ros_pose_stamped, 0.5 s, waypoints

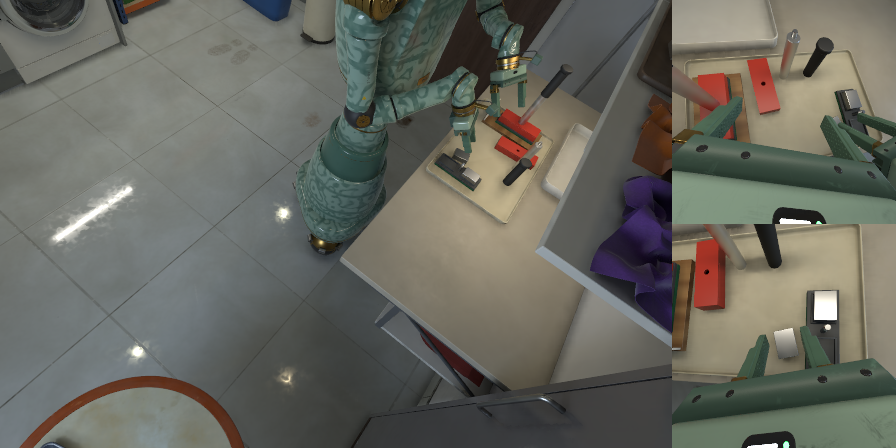R 374 21 937, 55 18 -82, 32 -95 0, 45. L 385 181 1007, 66 -18 -73, -26 -97 0, 110. Base. Camera 509 -954 1742, -23 46 -86, 71 68 18
right_pose: {position: {x: 0.3740, y: 0.0211, z: 0.9367}, orientation: {x: -0.941, y: -0.154, z: -0.298, w: 0.047}}
right_gripper: {position: 0.0446}
left_pose: {position: {x: 0.3851, y: 0.1810, z: 1.0070}, orientation: {x: 0.922, y: -0.123, z: 0.364, w: 0.048}}
left_gripper: {position: 0.1100}
base: {forward: 0.0000, left: 0.0000, turn_left: 0.000}

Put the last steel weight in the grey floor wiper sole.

right_pose: {position: {x: 0.3703, y: 0.0253, z: 0.9328}, orientation: {x: -0.940, y: -0.162, z: -0.297, w: 0.051}}
left_pose: {position: {x: 0.3851, y: 0.1810, z: 1.0071}, orientation: {x: 0.922, y: -0.123, z: 0.364, w: 0.048}}
base: {forward: 0.0001, left: 0.0001, turn_left: 0.000}
